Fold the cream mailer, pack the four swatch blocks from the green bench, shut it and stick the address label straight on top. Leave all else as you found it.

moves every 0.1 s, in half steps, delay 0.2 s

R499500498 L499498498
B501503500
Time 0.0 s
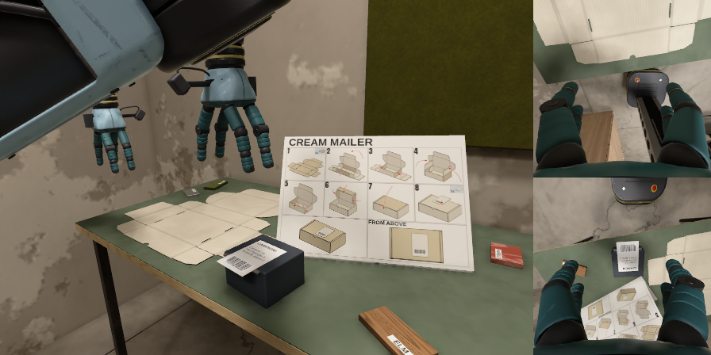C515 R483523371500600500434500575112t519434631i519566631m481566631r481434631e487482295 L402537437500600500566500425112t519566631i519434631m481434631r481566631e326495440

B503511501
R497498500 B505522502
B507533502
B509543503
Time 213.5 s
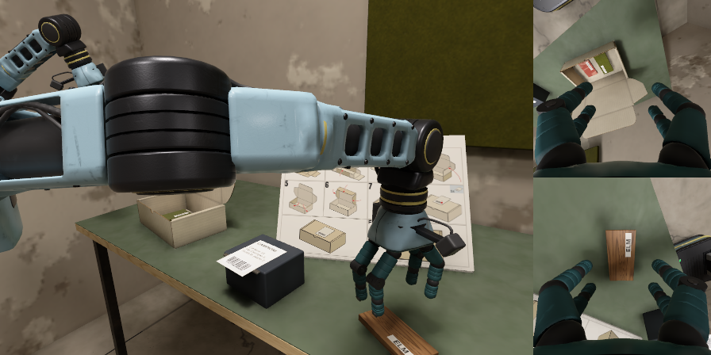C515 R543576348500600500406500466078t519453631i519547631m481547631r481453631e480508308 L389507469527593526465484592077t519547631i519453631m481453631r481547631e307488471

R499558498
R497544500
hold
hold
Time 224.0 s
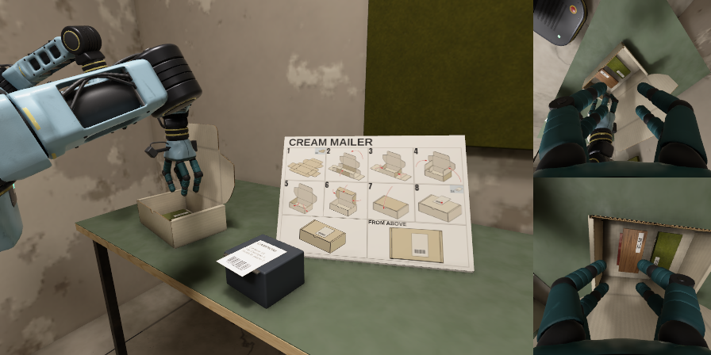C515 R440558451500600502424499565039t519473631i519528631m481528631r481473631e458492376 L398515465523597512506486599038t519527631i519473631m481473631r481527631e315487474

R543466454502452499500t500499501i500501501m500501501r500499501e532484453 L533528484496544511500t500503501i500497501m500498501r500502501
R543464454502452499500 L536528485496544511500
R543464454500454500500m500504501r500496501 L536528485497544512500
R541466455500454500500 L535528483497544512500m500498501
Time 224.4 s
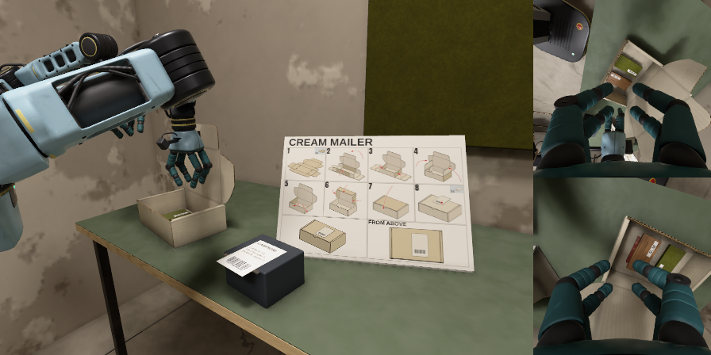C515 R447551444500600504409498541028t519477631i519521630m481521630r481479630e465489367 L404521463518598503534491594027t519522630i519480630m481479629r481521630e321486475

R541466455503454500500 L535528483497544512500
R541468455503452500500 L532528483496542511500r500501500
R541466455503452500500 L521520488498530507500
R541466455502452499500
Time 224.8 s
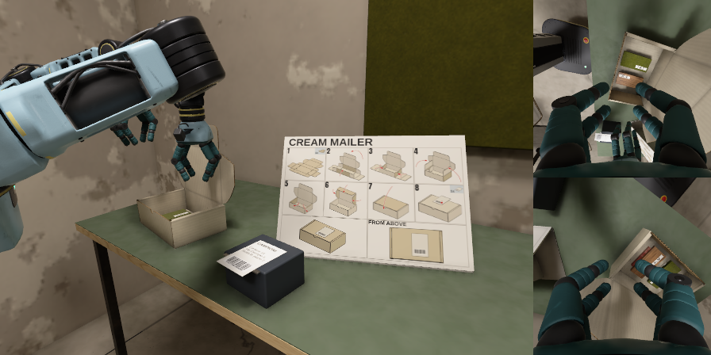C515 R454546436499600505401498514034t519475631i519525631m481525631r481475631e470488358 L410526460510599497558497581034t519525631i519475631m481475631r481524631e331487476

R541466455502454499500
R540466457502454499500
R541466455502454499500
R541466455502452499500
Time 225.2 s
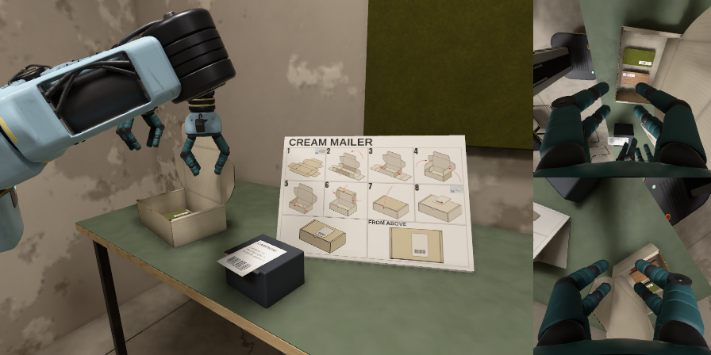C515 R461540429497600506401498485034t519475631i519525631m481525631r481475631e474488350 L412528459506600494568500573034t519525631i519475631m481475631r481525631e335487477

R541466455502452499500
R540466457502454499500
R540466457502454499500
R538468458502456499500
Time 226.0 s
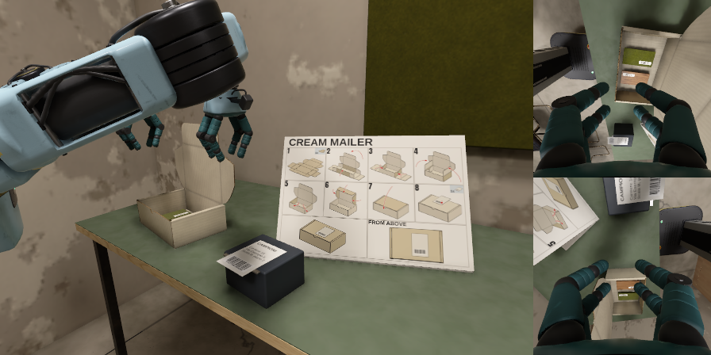C515 R476528414494600507424500435034t519475631i519525631m481525631r481475631e478489335 L412528459506600494568500573034t519525631i519475631m481475631r481525631e335487477

hold
hold
hold
R497500500 L499498496
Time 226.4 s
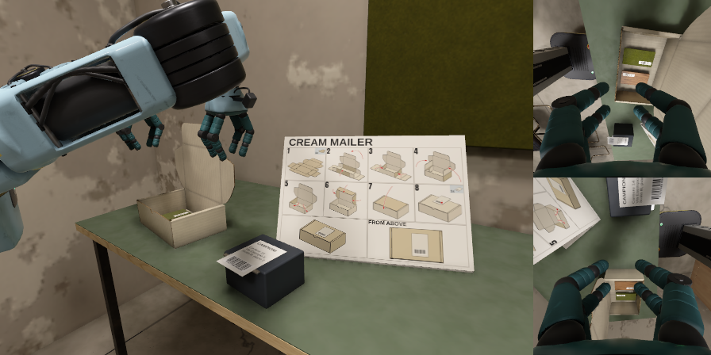C515 R476528414494600507424500435034t519475631i519525631m481525631r481475631e478489335 L412528459506600495568500573034t519525631i519475631m481475631r481525631e335487477

hold
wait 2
B500501500
B499508498
B497522496
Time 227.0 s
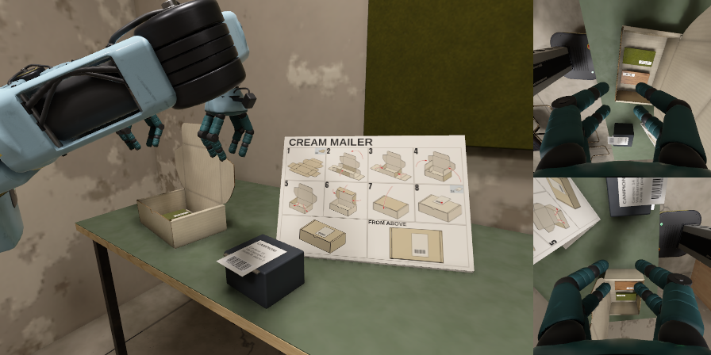C515 R476528414494600507424500435034t519475631i519525631m481525631r481475631e478489335 L413528459506600495568500573034t519525631i519475631m481475631r481525631e335487477

B495536493
B494547491
B493553490
B493552490
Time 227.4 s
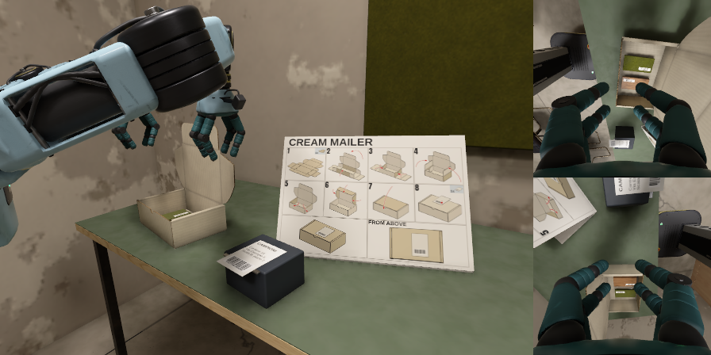C515 R466528421494600507423500436034t519475631i519525631m481525631r481475631e466489342 L404528466506600495570500572034t519525631i519475631m481475631r481525631e326487486

B494546491
B495537493
B497523496
hold
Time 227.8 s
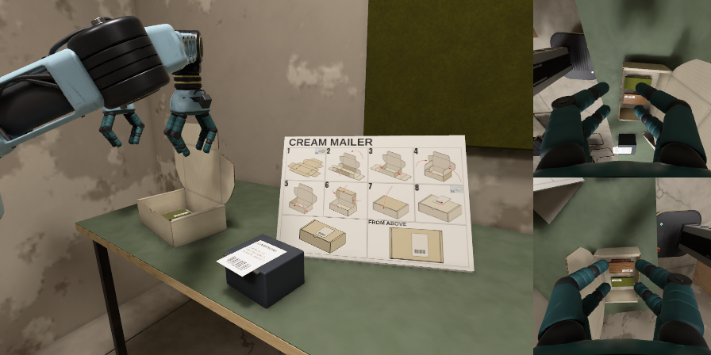C515 R451528432495600507421500438034t519475631i519525631m481525631r481475631e450489352 L390528479506600494572500570034t519525631i519475631m481475631r481525631e314487500

hold
hold
hold
hold
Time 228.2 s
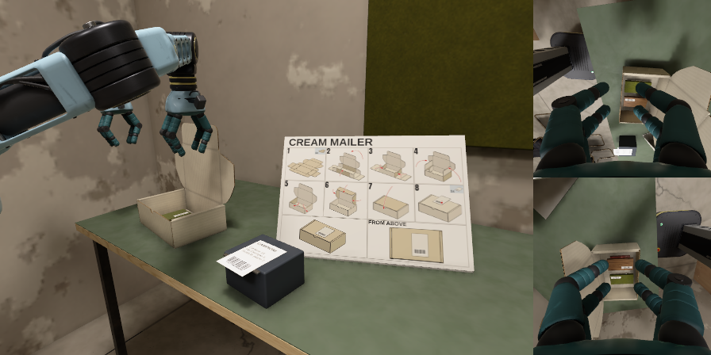C515 R450529432495600507421500438034t519475631i519525631m481525631r481475631e448489353 L389528479506600494572500570034t519525631i519475631m481475631r481525631e313487501

hold
hold
hold
hold
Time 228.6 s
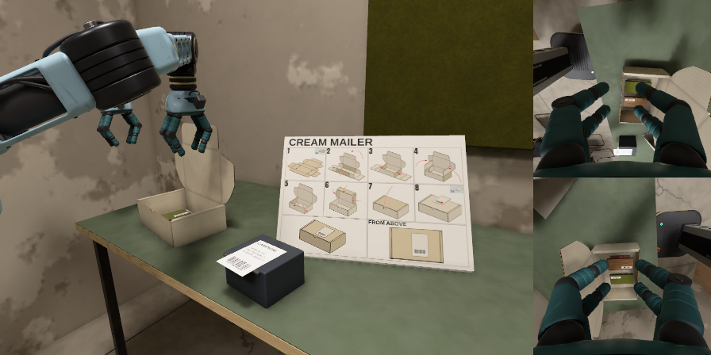C515 R450528433495600507421500438034t519475631i519525631m481525631r481475631e449489353 L389528480506600494572500570034t519525631i519475631m481475631r481525631e313487501

hold
hold
R516500513 L528500526
R532502525 L558502553
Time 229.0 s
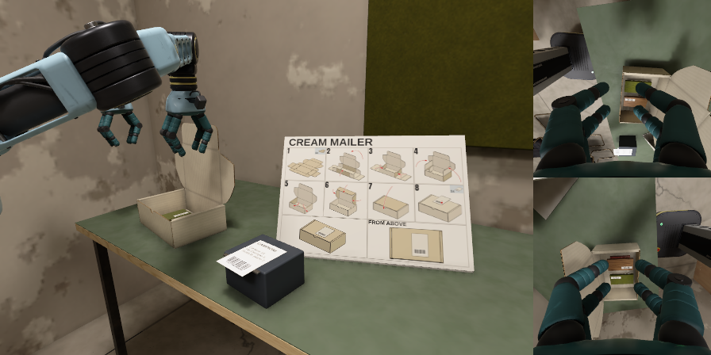C515 R450529432495600507421500438034t519475631i519525631m481525631r481475631e449489353 L389528480506600494572500570034t519525631i519475631m481475631r481525631e313487501

R532504525 L582506574
L583506576e572504486
L558504553e552500487
hold
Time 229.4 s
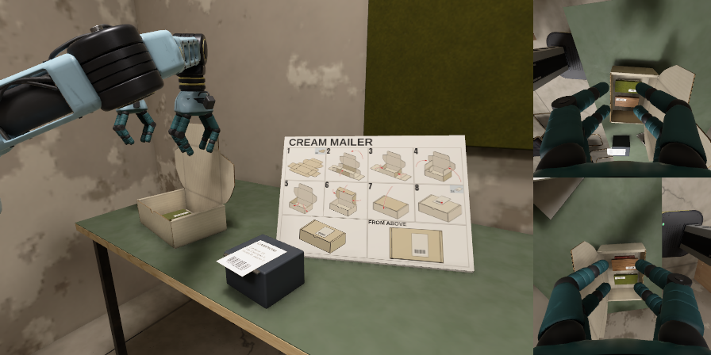C515 R454529436494600507421500438034t519475631i519525631m481525631r481475631e448489357 L399529489505600493572501570034t519525631i519475631m481475631r481525631e320488500

hold
hold
hold
L500500500
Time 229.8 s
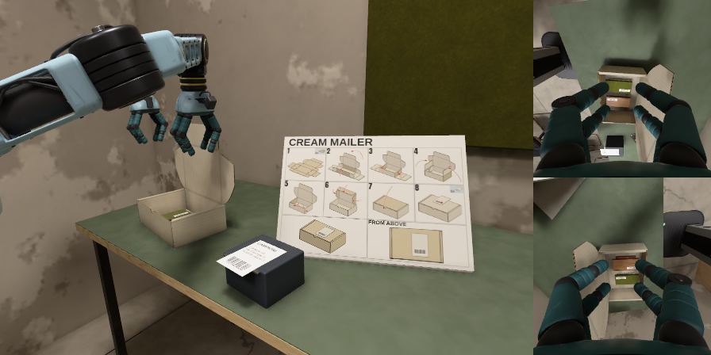C515 R455529436495600507421500438034t519475631i519525631m481525631r481475631e448489357 L404529493506600494572500570034t519525631i519475631m481475631r481525631e326488499

hold
R503498503 L503500503
R528498523 L528498523
R557500548 L557500548
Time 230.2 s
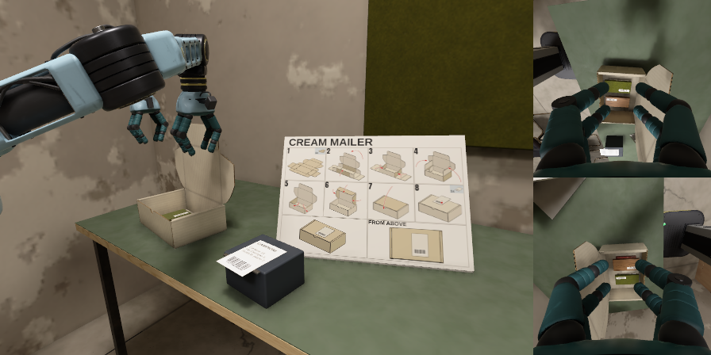C515 R455529436495600507421500438034t519475631i519525631m481525631r481475631e448489358 L405529494506600494572500570034t519525631i519475631m481475631r481525631e326488499

R576504567 L579504564
R577514568 L582514564
R549538551 L558538540e568520468
R516562528 L532562512
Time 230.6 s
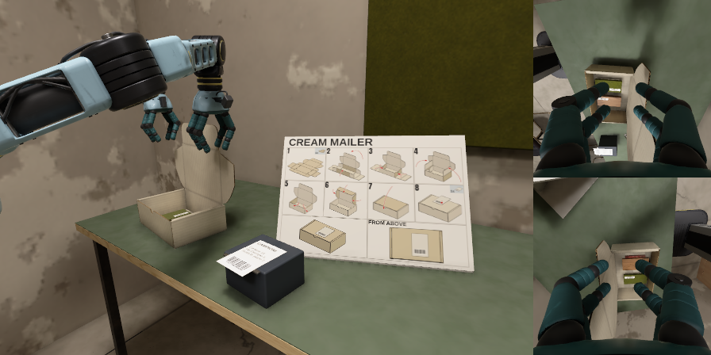C515 R464529445494600507421499438034t519475631i519525631m481525631r481475631e446490367 L415529502505600493572501570034t519525631i519475631m481475631r481525631e335489496

R498576513 L512576495
R493572504 L503572495
R496550501 L500550497
hold
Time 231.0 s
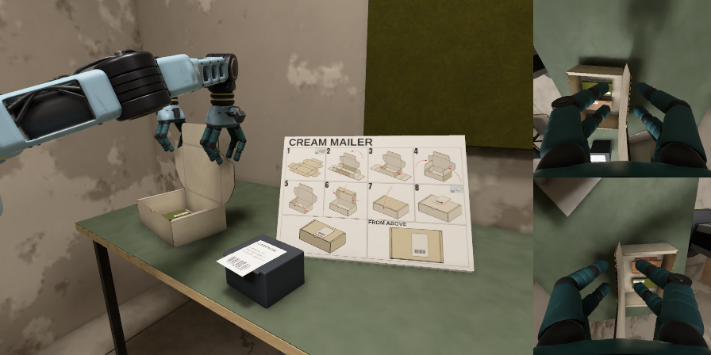C515 R468541450495600507421500438034t519475631i519525631m481525631r481475631e446496374 L421541505506600494572500570034t519525631i519475631m481475631r481525631e343495493

hold
L497500497
hold
hold
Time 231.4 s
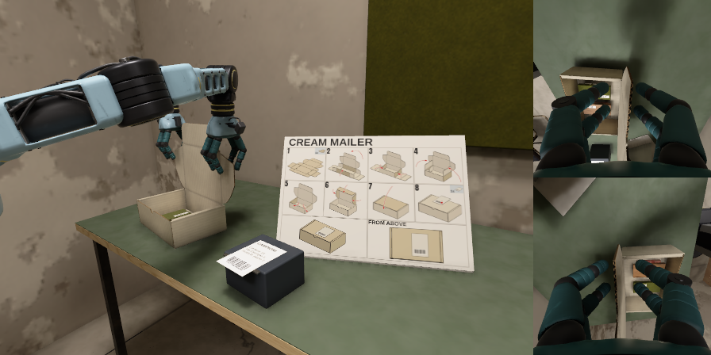C515 R468544450495600507421500438034t519475631i519525631m481525631r481475631e446497374 L421545505506600494572500570034t519525631i519475631m481475631r481525631e342496494

Rt500506500i500494500m500495500r500505500 Lt500496500i500505500m500505500r500495500
hold
Rt500506500i500494500m500495500r500505500 Lt500496500m500506500r500495500
Rt500506500i500494500m500495500r500505500 Lt500496500i500505500m500506500r500495500
Rt500506500i500494500m500495500r500505500 Lt500496500i500505500m500505500r500495500
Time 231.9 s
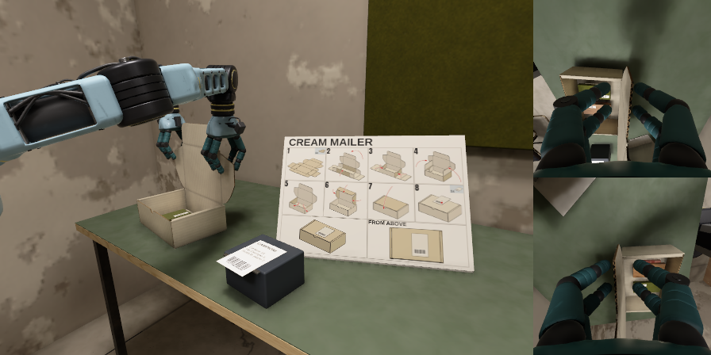C515 R468544450495600507421500438027t519479632i519521631m481522631r481478631e446497374 L421545505506600494572500570028t519522631i519478631m481478631r481522631e342496494

Rt500506500i500494500m500495500r500505500 Lt500496500m500505500r500495500
Rt500506500i500494500m500495500r500505500 Lt500496500i500505500m500505500r500495500
Rt500506500i500494500m500495500r500505500 Lt500496500i500504500m500505500r500495500
Rt500506500i500494500m500495500r500505500 Lt500496500i500505500m500505500r500495500
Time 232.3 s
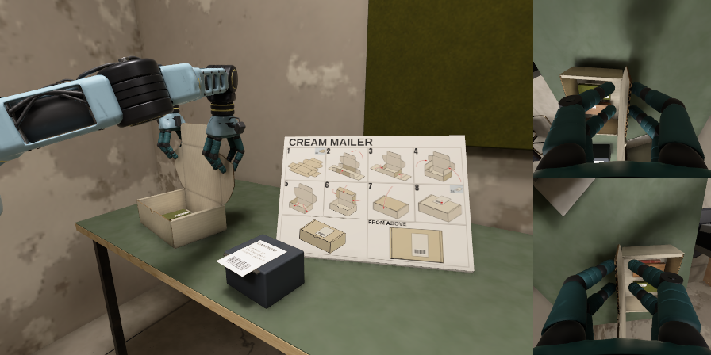C515 R468544450495600507421500438012t519486632i519514631m481516631r481484631e446497374 L421545505506600494572500570017t519517631i519484631m481485631r481516631e342496494

Rt500507500i500494500m500495500r500505500 Lt500496500i500505500m500505500r500495500
Rt500500499i500494500m500495500r500505500 Lt500496500i500505500m500505500r500495500
Rt500499499i500499499m500495500r500505500 Lt500496500i500505500m500506500r500495500
Rm500494500r500505500 Lt500496500i500505500m500501499r500495500
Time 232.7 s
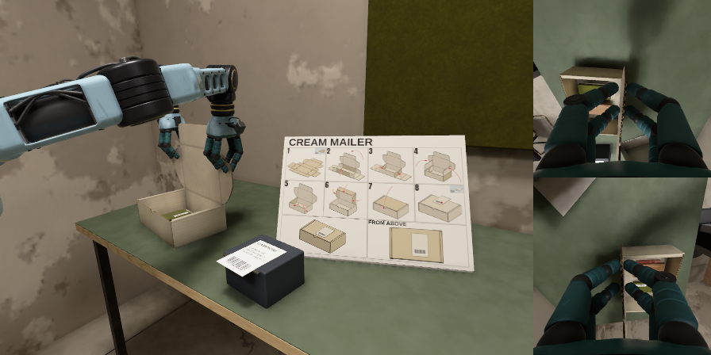C515 R468544450495600507421500438000t519492632i519509632m481510631r481490631e446497374 L421545505506600494572500570007t519512631i519489631m481490631r481510631e342496494

Rt500514494i500485492m500487493r500513493 Lt500501500i500505500m500500499r500501500
Rt500523489i500471483m500475484r500526483 Lt500492496i500512494m500516492r500486493
Rt500528483i500464473m500465473r500534473 Lt500483491i500525484m500530482r500473483
Rt500526484i500464473m500466474r500533475 Lt500476485i500532475m500537473r500464473
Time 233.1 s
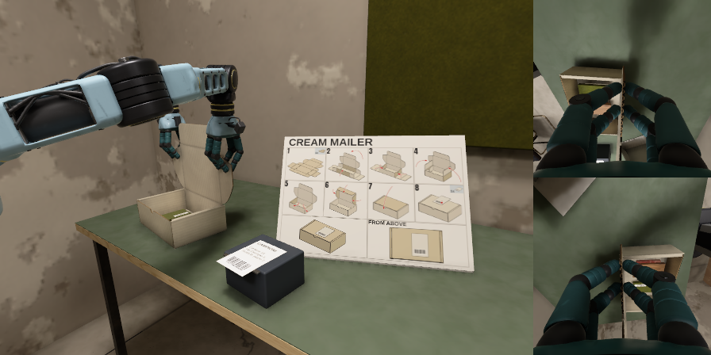C515 R468544450495600507421500438000t519493631i519507631m481507631r481493631e446497374 L421544505506600494572500570001t519510631i519494631m481491631r481508631e342496494

Lt500477486r500465474
Rt500525485 Lm500535474
Ri500464473 Lt500478487
hold
hold
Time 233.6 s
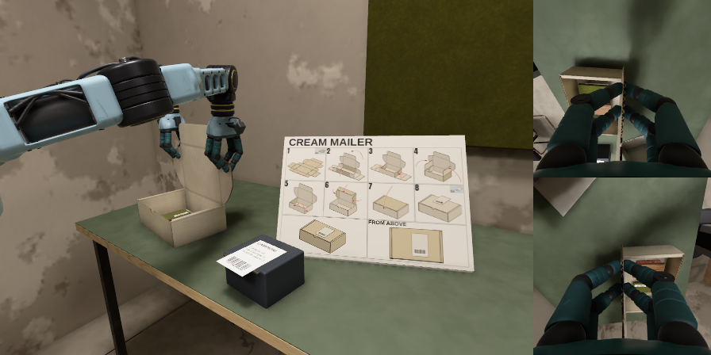C515 R468544450495600507421500438000t519494631i519507631m481507631r481494630e446497374 L421545505506600494572500570000t518508630i519496630m481494631r481506630e342496494

R495498497500516500500 L493498495500484500500
R489498493500532500500 L491498492500468500500
R486498493500544500500 L490496488500458500500
R485498492501548502500 L490496485500454500500e489486502
R485498492501550502500 L490498485500452500500e491488502
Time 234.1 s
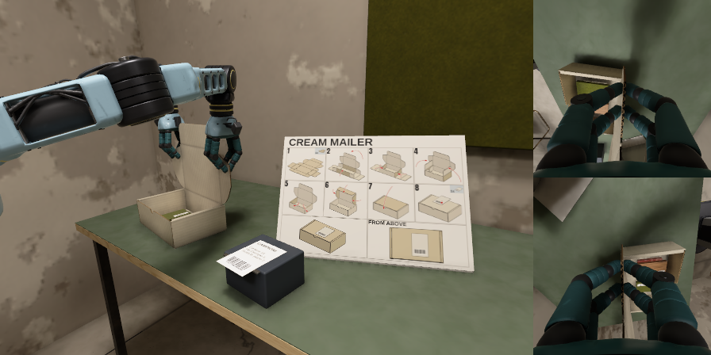C515 R467545450496600507413500450000t519494631i519506631m481507631r481494630e447496372 L420545504507600495561500579000t518508630i519496630m481494631r481506630e340496495

R484498493501550502500 L493498485500452500500
R485500495500548500500 L493498485500452500500
R485500497500548500500 L494498484500450500500
R485498497501548502500e497488497 L494498484500450500500
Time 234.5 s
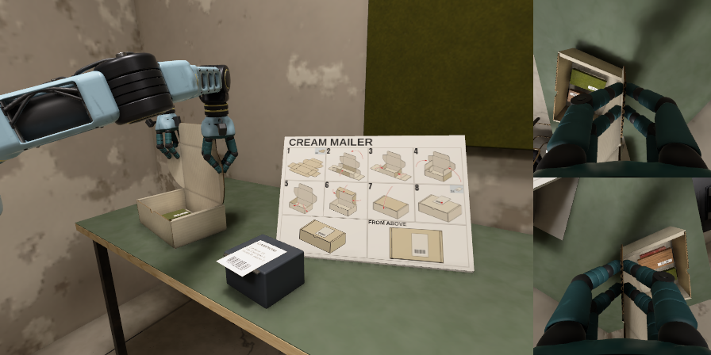C515 R465545449498600508403500478000t519494631i519506631m481507631r481494630e447495370 L419545502508600497536500593000t518508630i519496630m481494631r481506630e338494496

R485498497501548502500 L496498483500452500500
R483498499501548502500 L497498484500452500500
R484498500500550500500 L498498483500452500500e503488495
R484498500500550500500 L498498483500452500500
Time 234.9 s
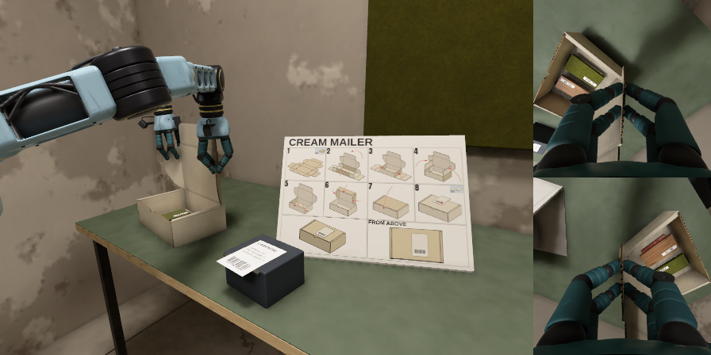C515 R463545449500600509400500506000t519494631i519506631m481507631r481494630e447493369 L418545500509600500508500600000t518508630i519496630m481494631r481506630e337493496

R484498500500548500500 L500498482498452501500
R484498503502548499500 L501498483500452500500
R485498505502548499500 L503498485500452500500
R485498505503548500500 L503498485500452500500
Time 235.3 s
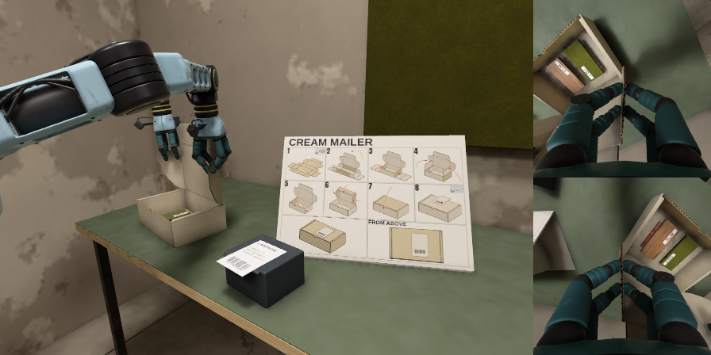C515 R461545449503600508405500531000t519494631i519506631m481507631r481494630e447492369 L419545498509600502482500598000t518508630i519496630m481494631r481506631e337491496

R487498506501548502500 L504498483500452500500e514490488
R487498506501548502500 L505498485500452500500
R488498508500548500500 L505498485500452500500
R488498508502548499500 L505498485499452498500
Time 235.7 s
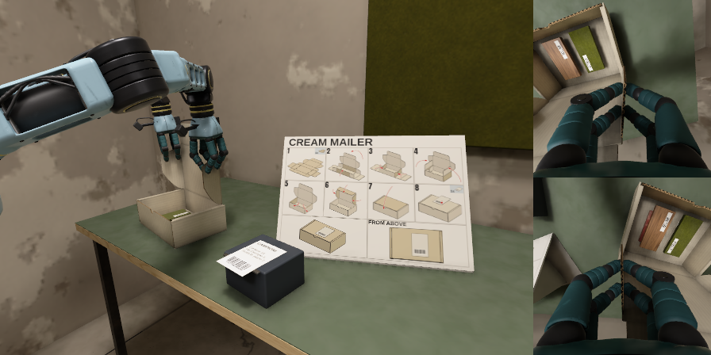C515 R458545450505600507420500560000t519494631i519506631m481507631r481494630e446491370 L419545495508600505452500588000t518508630i519496630m481494631r481506631e338489494

R485500505505544496500t500524485i500464474m500466473 L503498485502456496500
R478506493514530485500 L490504479511472485500
R469512476523512475500 L474510472522488476500r500465473e451478516
R463518469530502467500 L464516467528498468500e433476520
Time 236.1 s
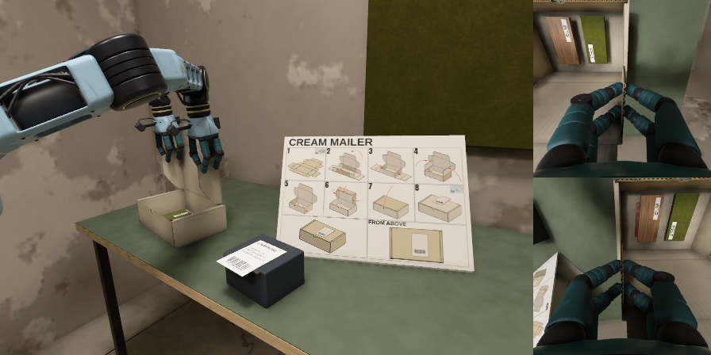C515 R456545451509599507438500579000t519494631i519506631m481507631r481494630e445489370 L420545493509599509431500573000t518508630i519496630m481494631r481506631e338488493

R460522466531498466500 L460522466530500464500e435478516
R463526469531498466500 L463526469528500465500
R461532473528498468500e525548452 L464528470527500467500
R465532477528498471500e541632462 L469528474525500471500
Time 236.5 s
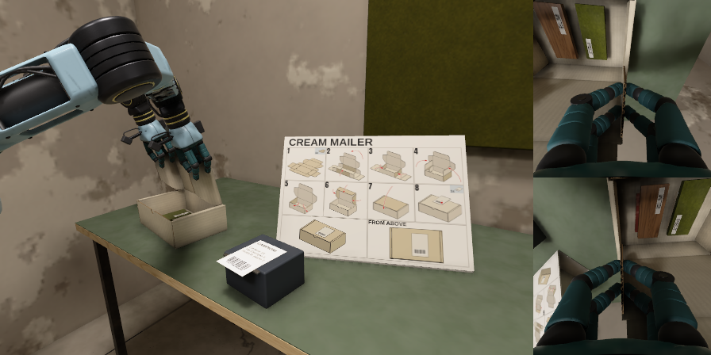C515 R451548446529593524438499579000t519494631i519506631m481507631r481494630e447486358 L414548488528592526431501572000t518508630i519496630m481494631r481506630e327484497

R473528481525500474500e539680475 L475526477523500472500
R483526480525502474500m500467474r500534474e520682477 L479526479522502476500e494502502
R483530480525502471500e502664477 L479530479525502474500
R480536477528502468500e485652473 L478536477526500469500
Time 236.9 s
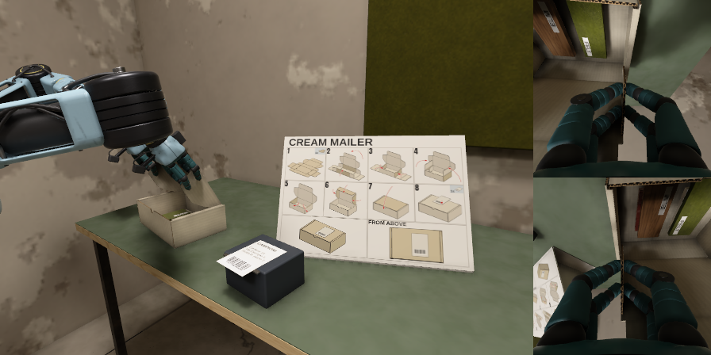C515 R446553443543582538437497578000t519494631i519506631m481506630r481494630e453510352 L410553485544581539431503572000t518508630i519496630m481494630r481507631e322483498

R484528482523502475500e482610479 L480530480520500475500
R490516488e487562488
L495506494
hold
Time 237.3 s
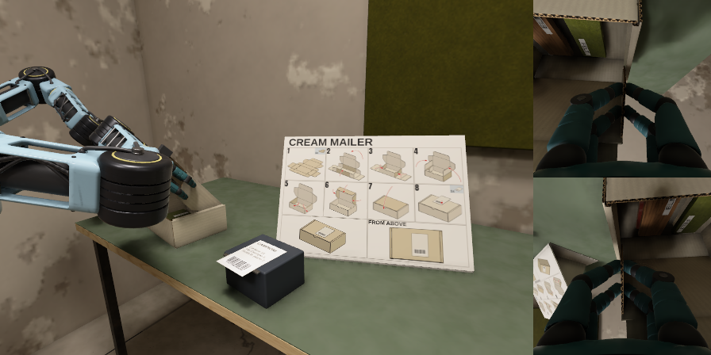C515 R443557440555569547437496578000t519494631i519506631m481506630r481494630e451530349 L407557482555568548432504573000t518508630i519496630m481494631r481507631e324485498

hold
Rt500521488i500469479m500471479r500530479
Rt500509496i500486493m500486493r500514493
Rt500499500i500501500m500501500r500499500
Rt500497500i500503500m500503500r500497500
Rt500496500i500505500m500504500r500496500
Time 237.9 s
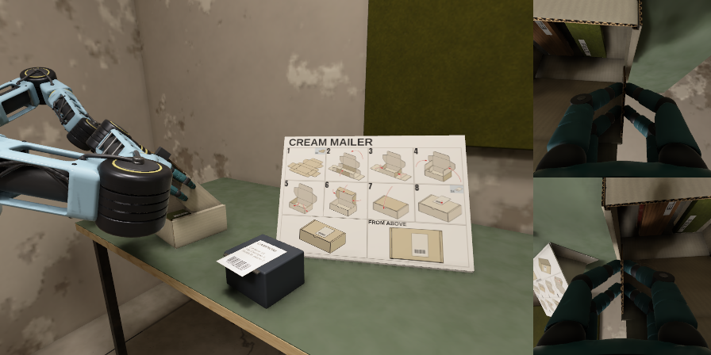C515 R443558440555569547437496578000t519493631i519507631m481507630r481493631e451531348 L407558482555568548432504573000t518508630i519496630m481494631r481507631e324485498

Rt500492500i500509500m500508500r500492500
Rt500492499i500507500m500506500r500492500
Rt500494499r500495500
Rt500498500m500502500
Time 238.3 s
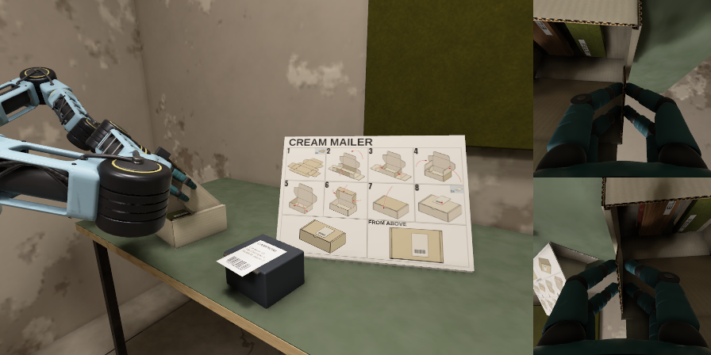C515 R443557440555568548437496578012t519485631i519513631m481513631r481487631e451531348 L407557482555568548432504573000t518508630i519496630m481494631r481507631e324485498

Rt500501500
R499498498 Lt500479488i500530477m500534475r500464472
R491488492t500502500
R482472482499498498500
R474460475
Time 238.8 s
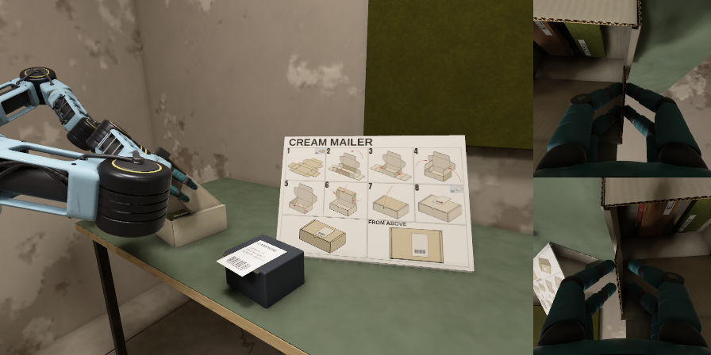C515 R443557440555568548438496578017t519483631i519516631m481516631r481484631e451531349 L407557482555568548432504573000t518508630i519496630m481494631r481506630e324485498

R471458472499498498500
R477468480
R487482488
R495492497499500498500
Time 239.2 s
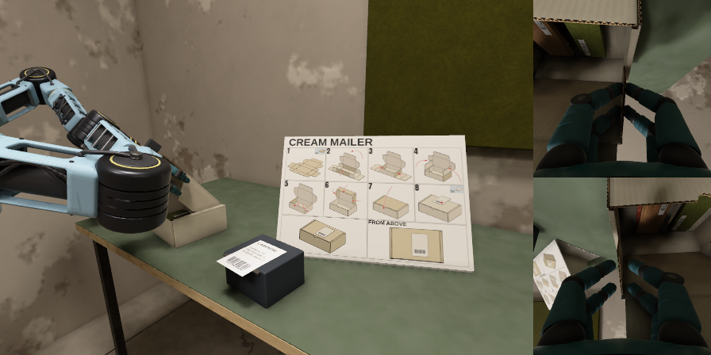C515 R439551436555568548437497577016t519484631i519516631m481516631r481484631e451529348 L407557482555568548432504573000t518508630i519496630m481494631r481506630e324485498

hold
hold
R499500498
R502498490495498504500t500490500i500510500m500510500r500490500
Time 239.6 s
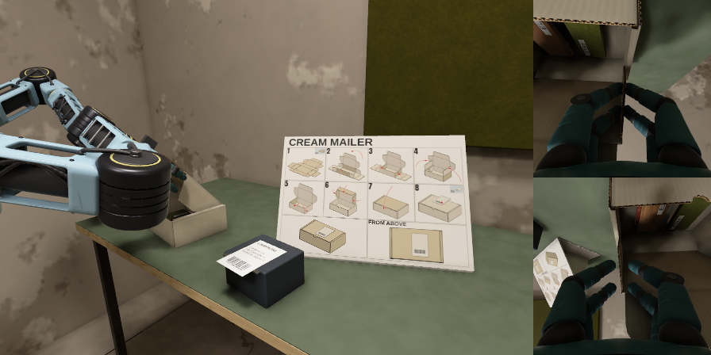C515 R438550435556568548437498577016t519484631i519516631m481516631r481484631e451528349 L407557482555568548432504573000t518508630i519496630m481494631r481506630e324485498

R515490471486490512500t500478500i500522500m500522500r500478500
R526482451477484520500t500468500i500532500m500532500r500468500
R536478438471480525500t500473500i500529500m500529500r500472500
R536478435471480528500
R536478435471480528500i500509499
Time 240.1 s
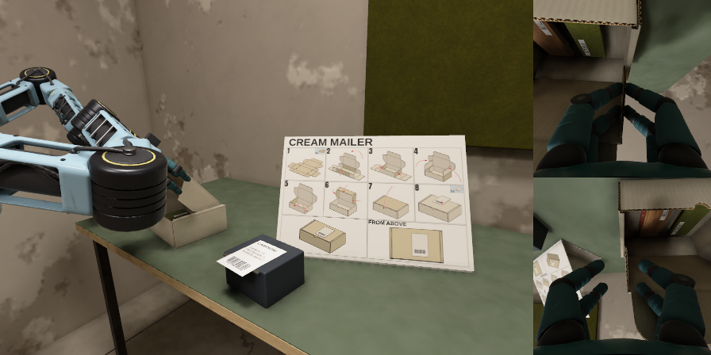C515 R441548430548576544432500573066t519458631i519540632m481539632r481460632e451525340 L407557482555568548432504573000t518508630i519496630m481494631r481506630e324485498

R535480446477478528500
R532484473489476528500t500499500
R527490501505476530500
R524496522516478531500
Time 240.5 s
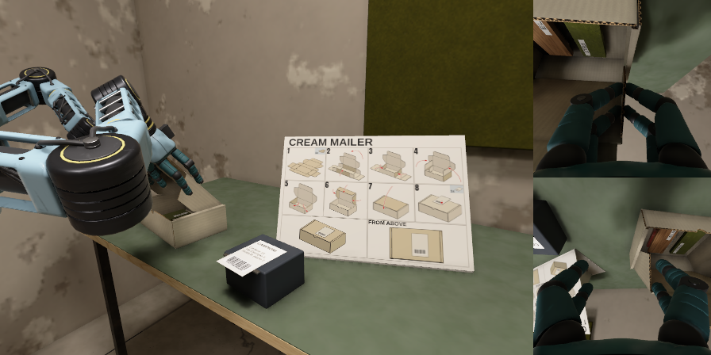C515 R446546420531587537424499565089t519448631i519552631m481553631r481448631e450521331 L407557482555568548432504573000t518508630i519496630m481494631r481506630e324485498

R523498533523478530500
R524498537526478530500
R523498539526478530500
R523500539526480530500
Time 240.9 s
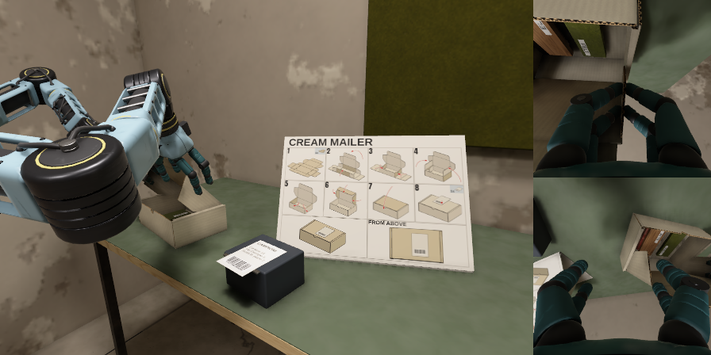C515 R450545423509589545418482553090t519447631i519553631m481553631r481447631e449522326 L407557482555568548432504573000t518508630i519496630m481494631r481506630e324485498

R523502539526480530500
R523502539526480530500
R523500539528478529500
R523500539528478529500 Lr500464471
